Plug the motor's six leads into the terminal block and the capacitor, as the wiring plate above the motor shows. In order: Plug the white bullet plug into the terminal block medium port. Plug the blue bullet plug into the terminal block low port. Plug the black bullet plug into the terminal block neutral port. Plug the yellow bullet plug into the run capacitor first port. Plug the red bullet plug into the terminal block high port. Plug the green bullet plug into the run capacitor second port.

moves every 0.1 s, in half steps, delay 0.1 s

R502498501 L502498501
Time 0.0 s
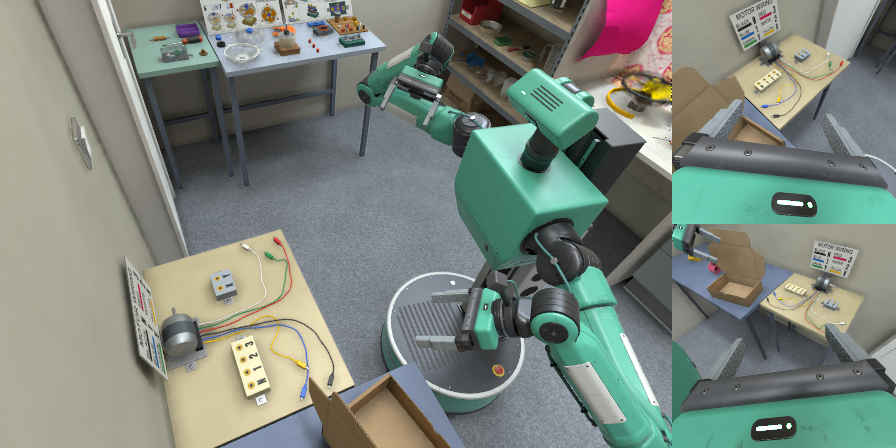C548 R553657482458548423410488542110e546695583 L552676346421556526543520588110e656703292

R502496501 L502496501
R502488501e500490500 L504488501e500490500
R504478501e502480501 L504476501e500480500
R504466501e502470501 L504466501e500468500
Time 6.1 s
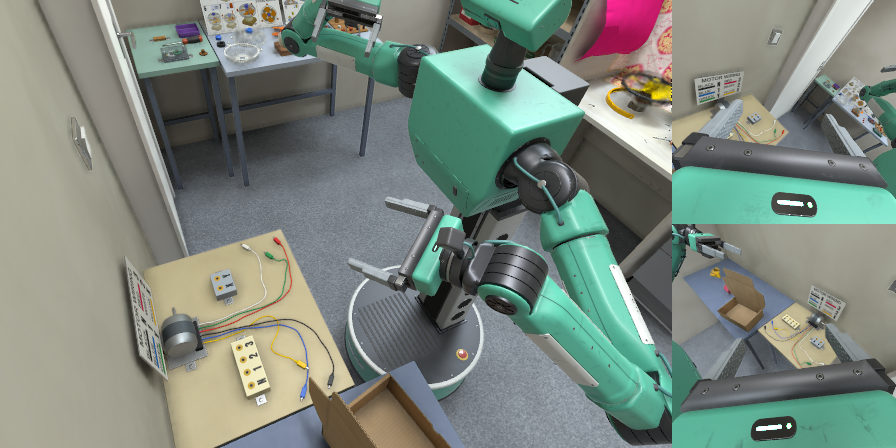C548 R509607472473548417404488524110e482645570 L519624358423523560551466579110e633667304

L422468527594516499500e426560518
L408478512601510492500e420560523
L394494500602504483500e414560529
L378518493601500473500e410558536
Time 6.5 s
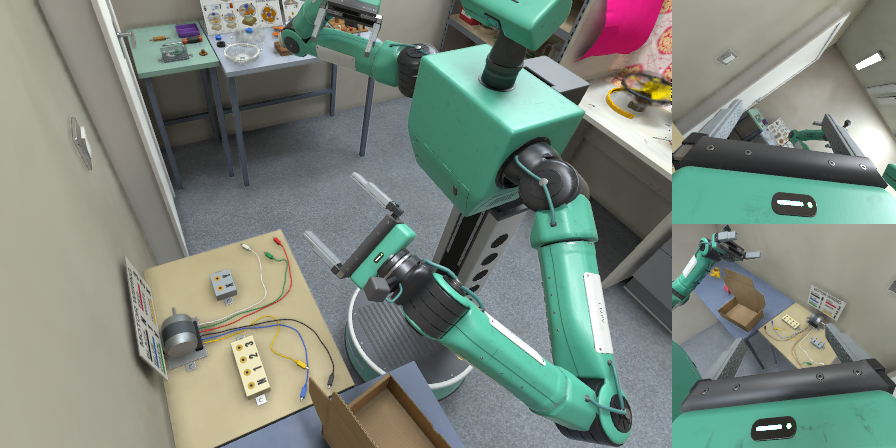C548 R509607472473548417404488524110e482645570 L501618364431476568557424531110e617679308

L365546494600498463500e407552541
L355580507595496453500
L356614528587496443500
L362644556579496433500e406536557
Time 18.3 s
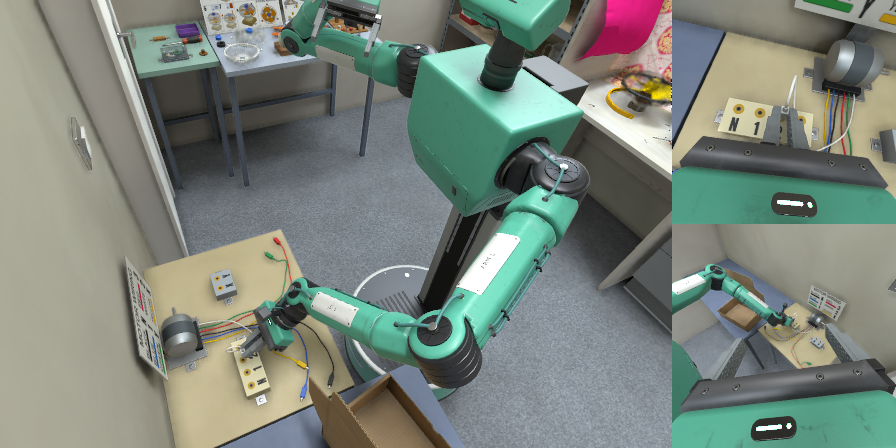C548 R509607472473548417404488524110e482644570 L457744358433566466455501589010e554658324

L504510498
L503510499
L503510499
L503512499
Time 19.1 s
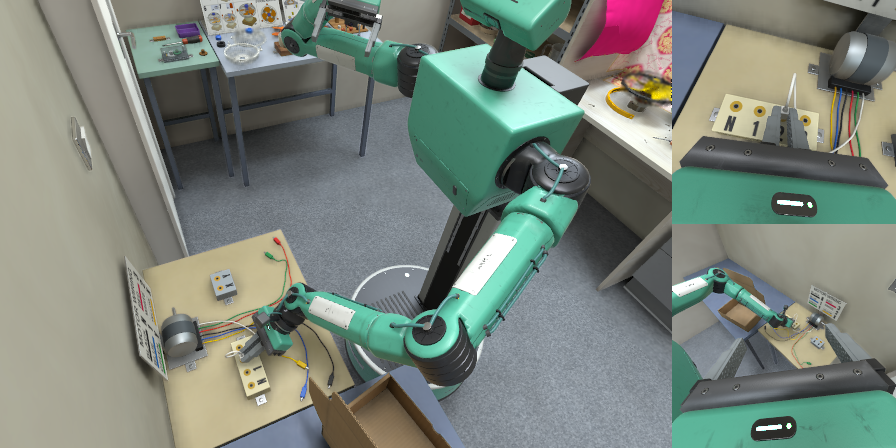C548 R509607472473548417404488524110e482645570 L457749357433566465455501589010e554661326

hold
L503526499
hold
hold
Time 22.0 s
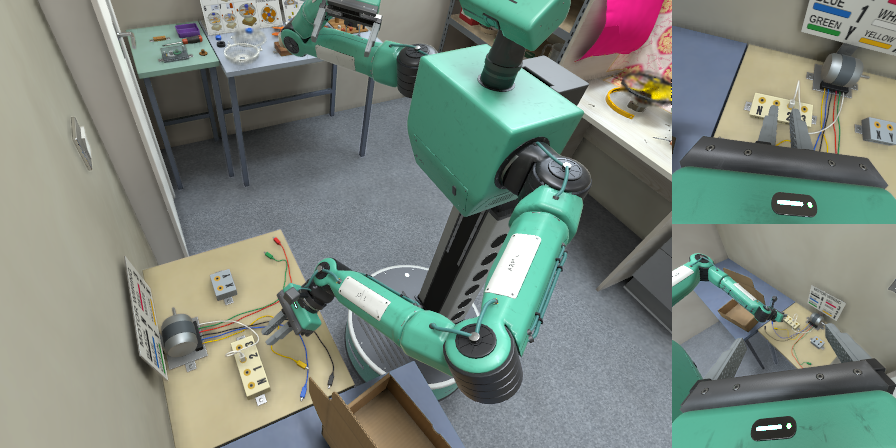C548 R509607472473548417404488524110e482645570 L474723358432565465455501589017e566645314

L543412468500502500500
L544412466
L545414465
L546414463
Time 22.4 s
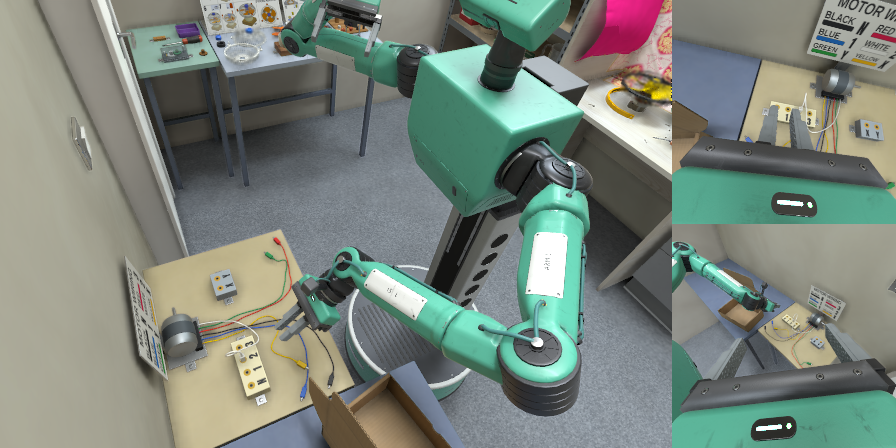C548 R509607472473548417404488524110e482645570 L483704351432565466456500590017e580634307

L546416460e577458482
L546420460501500503500e583462483
L550422458
L555424456500502500500
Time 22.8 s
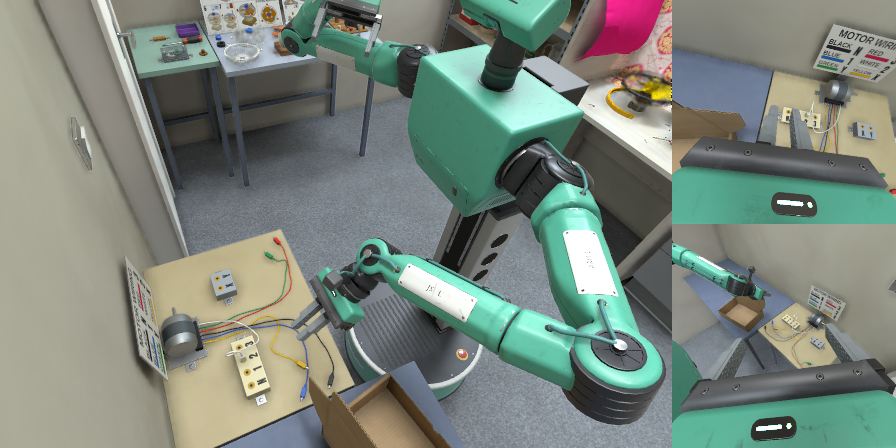C548 R509607472473548417404488524110e482645570 L493686343432565466456500590017e598625302

L559430454
L560436452
L561450455
L559464461499500502500
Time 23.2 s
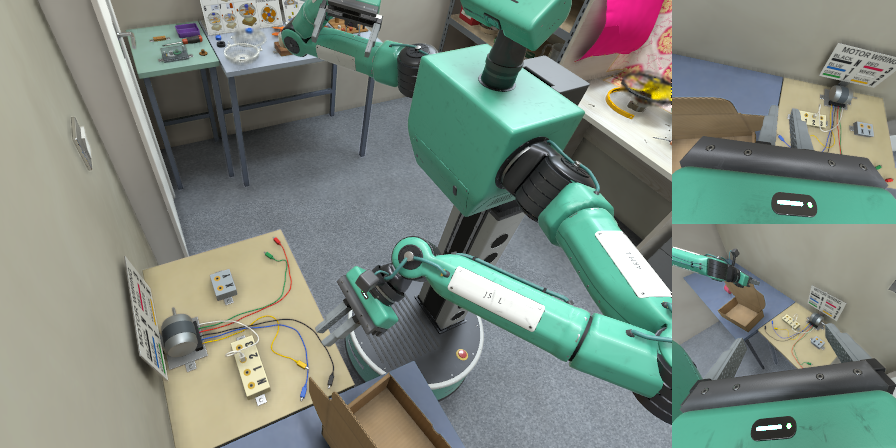C548 R509607472473548417404488524110e483645570 L507669331431565467457500590017e626624300

L546480472
L529490483
L513496494
hold
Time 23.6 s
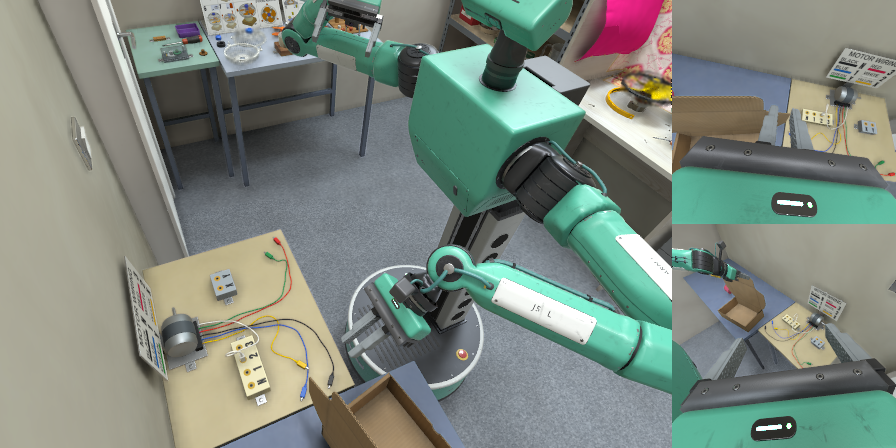C548 R509607472473548417404488524110e483645570 L515666326431564467457500590017e636628301

hold
hold
hold
R506498499500498500500
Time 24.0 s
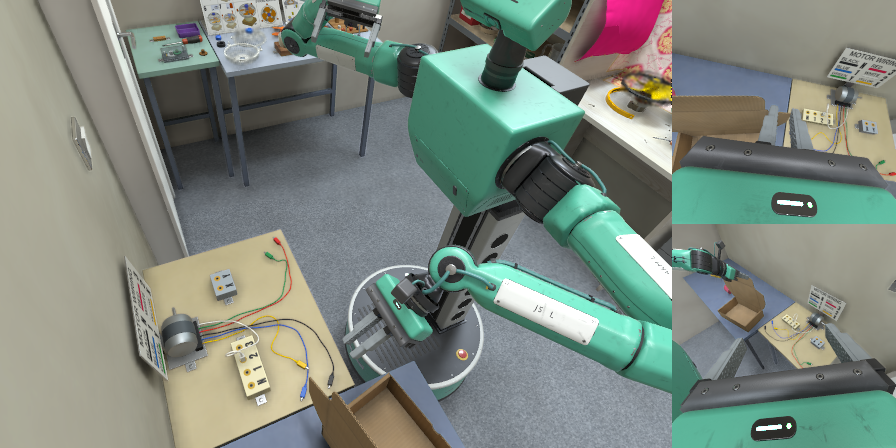C548 R509607472473548417404488524110e482645570 L515666326431564467457500590017e636628301

R507500493498494496500
R510500483497488493500e494512491
R517498473495480490500e491516485
R524496465492474486500e488520478
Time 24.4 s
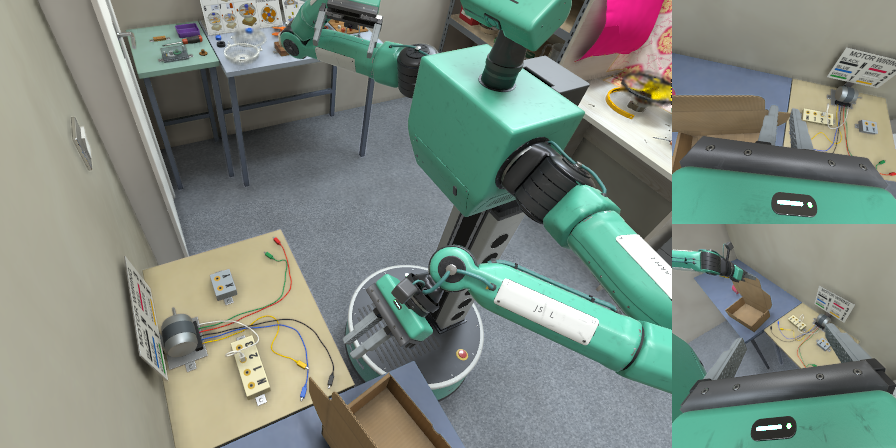C548 R511607468483547414401493516110e481646568 L515666326431564467457500590017e636628301

R527492460489470479500e488522474
R530488455487466475500e484530469
R531482449482462472500e483536463
R528476447476460466500e486542461
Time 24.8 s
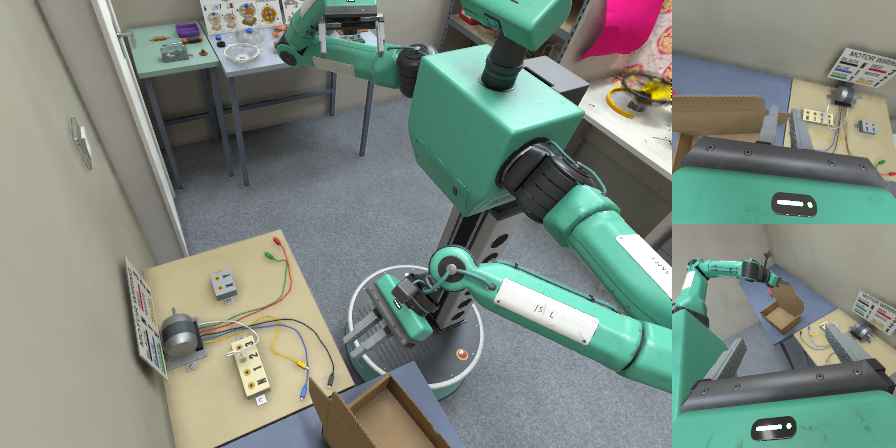C548 R516605460509541409401509494110e479650563 L515666326431564467457500590017e636628301

R524468446471462459500e488550458
R514460447470464453500e487556452
R500454446466468448500e491558450
R481452444463474442500e495566447
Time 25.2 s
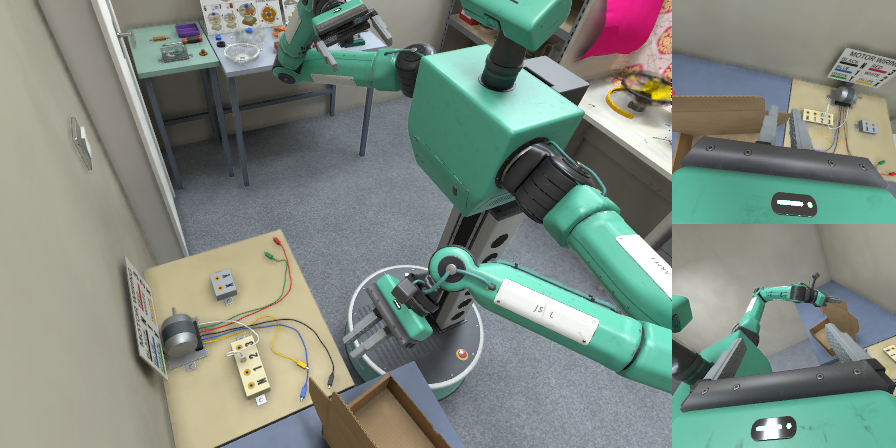C548 R520597446547508412417538459110e475663551 L515666326431564467456500590017e636628301

R457454440460480435500e501572444
R431464436463490430500e507574443
R408482429468500426500e512578442
R387508421473508422500e520580442
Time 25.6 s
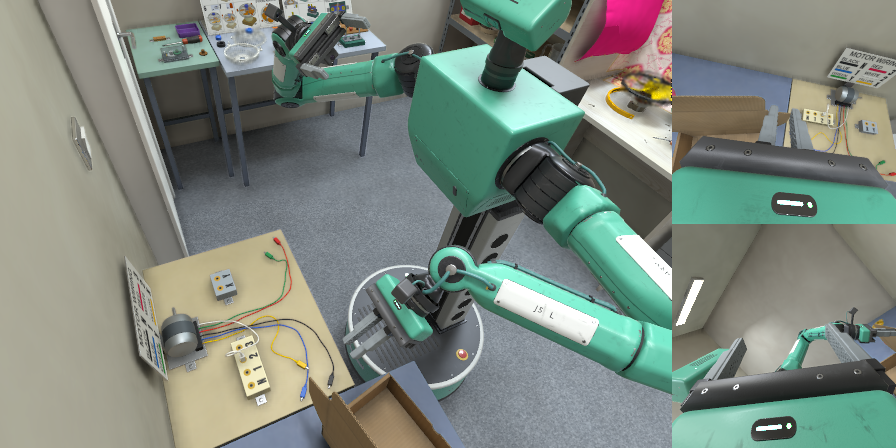C548 R505589431546459421448559439110e476678539 L515666326431564467456500590017e636628301

R371540411479516419500e527582441
R363578402489522418500e534582441
R367620395501528418500
R380658393513530421500
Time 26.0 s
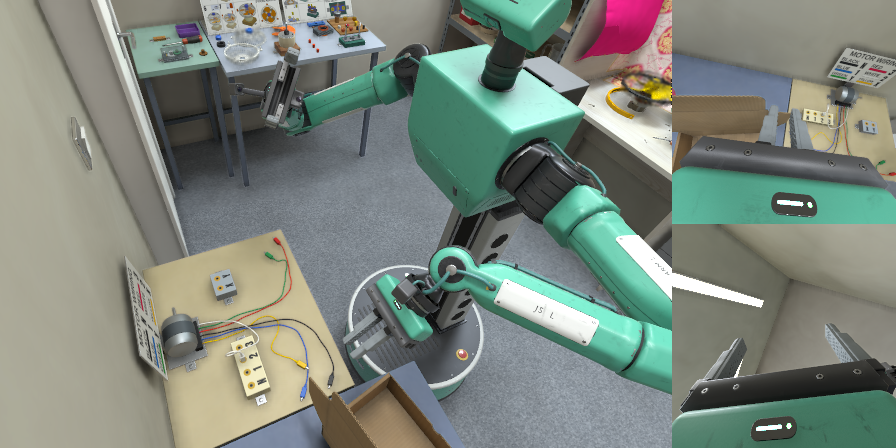C548 R477605410501437422480576438110e483696526 L515666326431564467456500590017e636628301

R402690392522530422500e550572446
R427712394530526420500e551568440
R459720395535518416500e546554437
R486716393534510411500
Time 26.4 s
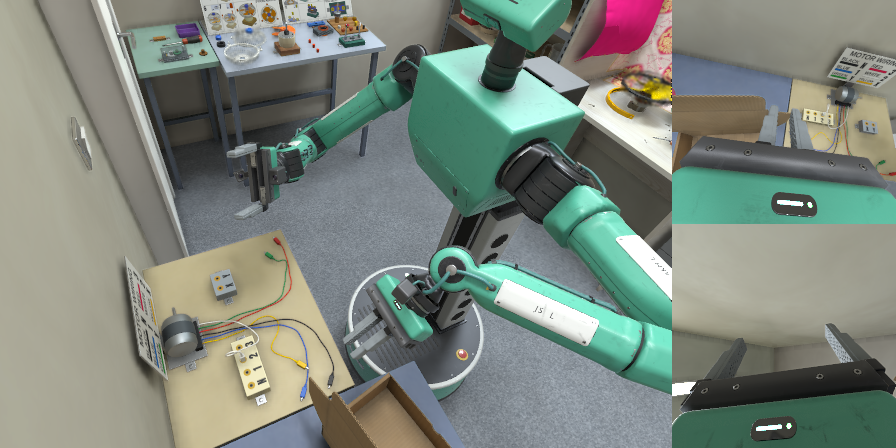C548 R460643389459462417515587453110e491707517 L515666326431564467456500590017e636628301

R514698393529502403500e524518419
R539678399526500401500e513502414
R561658408525502405500e509492414
R578638423527504414500e506486417
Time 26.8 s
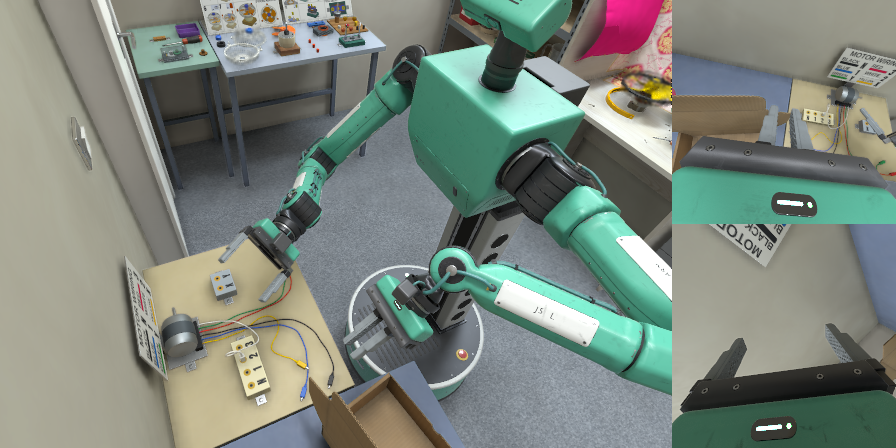C548 R465685365450515415571564470110e498713500 L515666325431564467456500590017e636628301

R586618440528504424500e507484424
R587598457528504435500e509484433 L502498504
R584582470527504444500e511484441
R577564482526504455500e508484449
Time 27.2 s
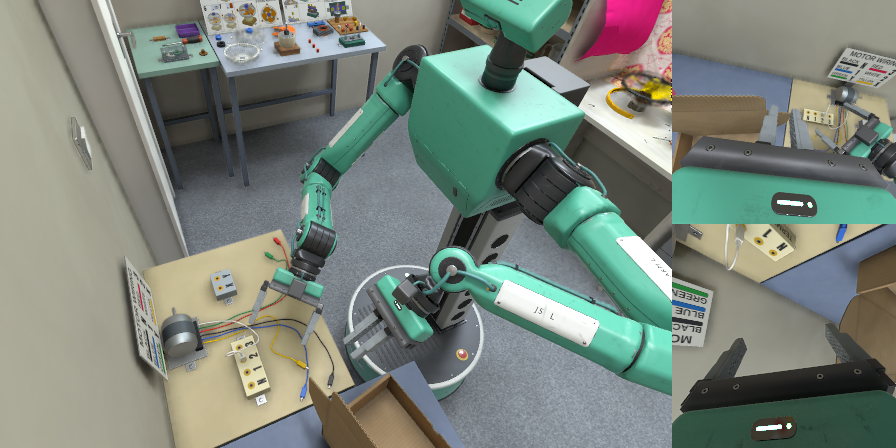C548 R485712351470559425595519476110e502710480 L516666326431564467456500590017e636628301

R565548490523504467500e507486458
R553536495518502474500e507490466
R539522498513502482500e506492475
R522510502508502491500e502494485
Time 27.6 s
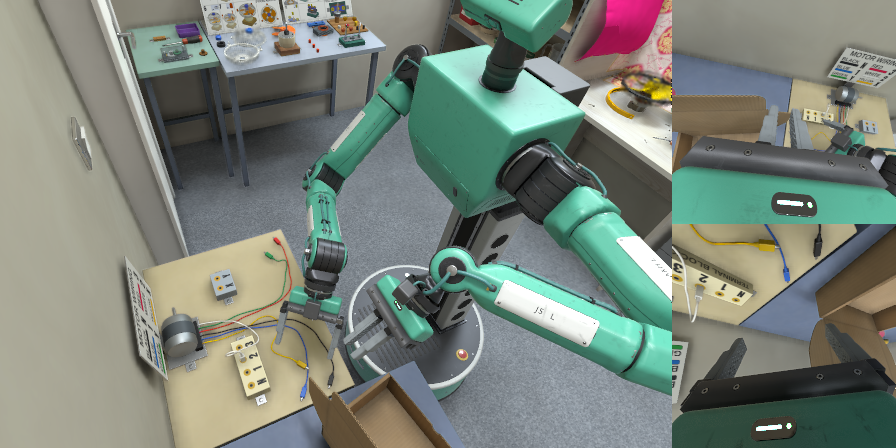C548 R496721349481574435597503475110e503708475 L516666326431564467457500590017e636628301

R510502504
hold
hold
hold
hold
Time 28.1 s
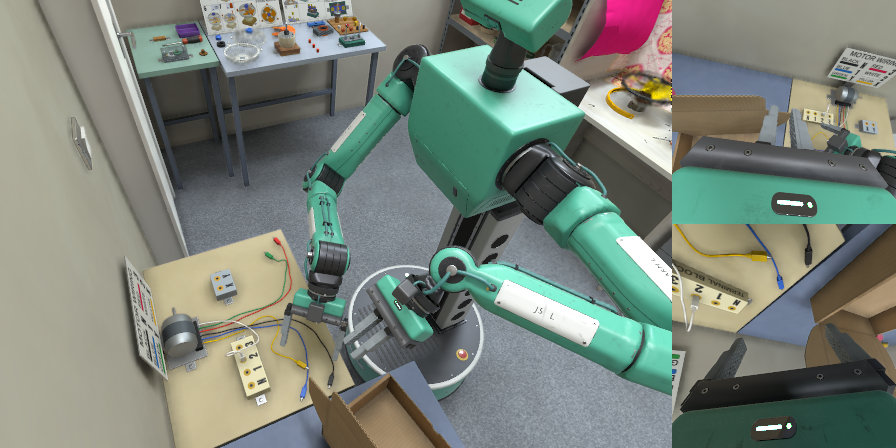C548 R498722349483576437597501475110e503708473 L516666326431564467457500590017e636628301

hold
R501496503
hold
R501496506
hold
R501498503
R500498500500500500460
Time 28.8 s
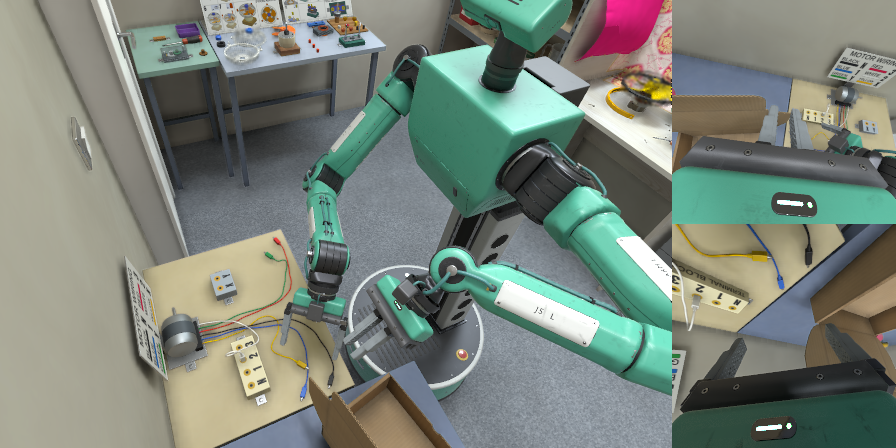C548 R498722350483576437597501475110e503708473 L515666326431564467457500590017e636628301

R499506497500500500460
R500518493498500499460
R497540482498498499460
R493560470498498499463
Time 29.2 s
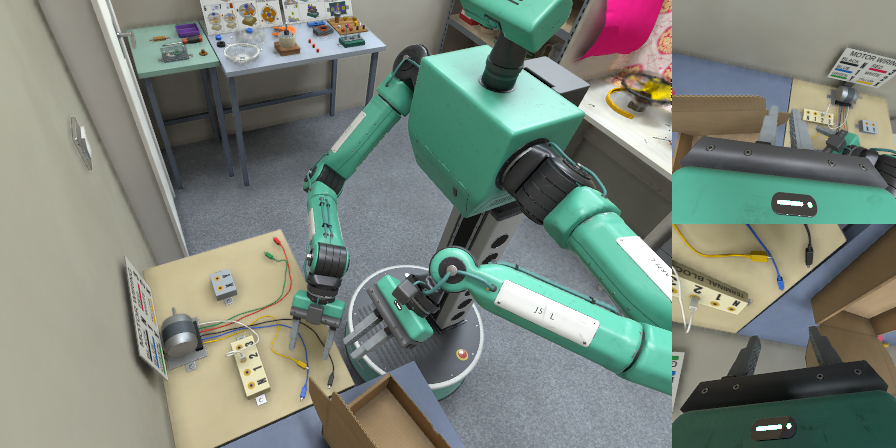C548 R497725348483575436597500475049e505709472 L516666326431564467457500590017e636628301

R492568464
R493566465500498500500
R497552475
R498530487498500499500
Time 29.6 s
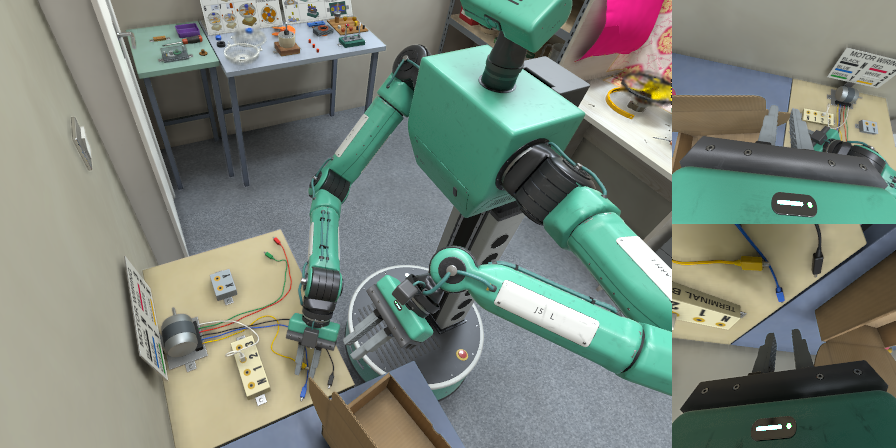C548 R496738341484575436597500476022e508709468 L515666325431564467456500590017e636628301

R500512496498500499500
R500502500
hold
hold
